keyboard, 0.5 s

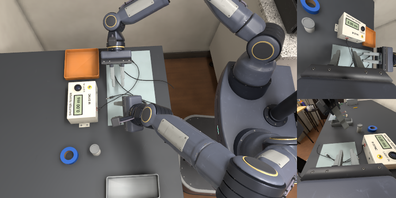R -72 831 440, 8 47 -88, -100 -1 -9, 22. L -64 806 319, -54 75 38, -8 -49 87, 40. Camera 919, 5 91 41, 100 -5 0

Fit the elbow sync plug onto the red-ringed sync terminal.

esc
